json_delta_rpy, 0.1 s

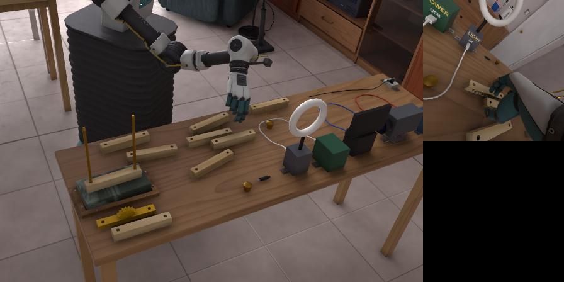R 643 -270 75, -7 -20 -98, 60 -79 12, 36, tips 15 21 124, 24 72 126, 6 72 125, -10 40 66, -22 39 60. Base. Camera 1073 -1436 968, -31 71 -63, 88 46 8

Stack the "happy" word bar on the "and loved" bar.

{"base": {"forward": 0.0, "left": 0.0, "turn_left": 3.2}}
